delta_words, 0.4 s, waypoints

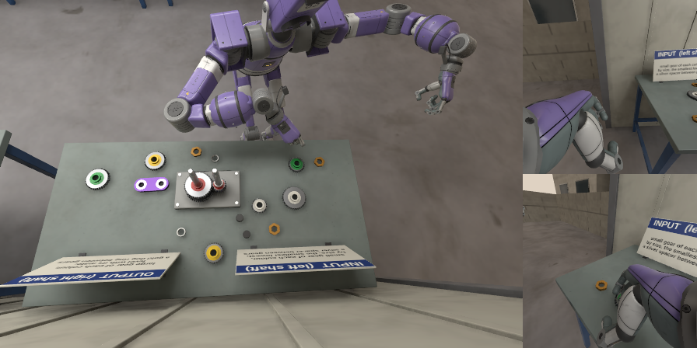R 190 849 484, 41 88 25, 52 1 -86, 28, tips 16 17 107, 16 77 107, 6 43 74, -10 40 66. L 660 761 578, -46 87 -16, -32 0 95, 27, tips 17 -18 107, 17 -76 107, 7 -44 74, -10 -41 66. Base. Camera 944, 6 93 35, 100 -6 0

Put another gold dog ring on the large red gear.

R right 0 tipaway 0 open 1t500500500i500500500m500500500r500500500 L right 0 tipaway 0 open 1t500500500i500500500m500500499r500500500 B499505510
